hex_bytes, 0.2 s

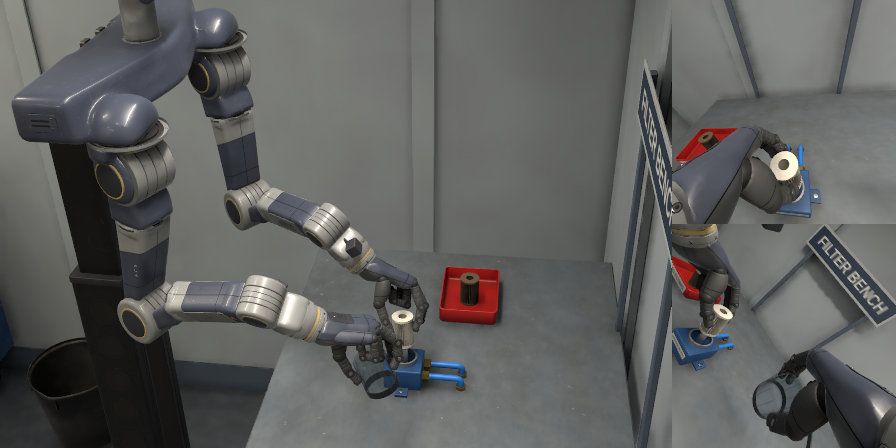R 11 983 1148, 34 93 -11, 92 -30 26, 50, tips 15 14 124, 24 79 125, 6 79 125, -10 43 56, -22 42 51. L 71 1039 1331, 10 88 -46, -98 0 -21, 31, tips 15 -21 124, 24 -67 126, 6 -69 126, -10 -43 56, -22 -42 51. Base. Camera 2014, -3 52 85, 100 5 0

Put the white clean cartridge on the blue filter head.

800800800800800800A25800800800800800800800800800800800800800800800800800800800800800D3E7FC81E8148077E68098007F0805800800800800800800800800800
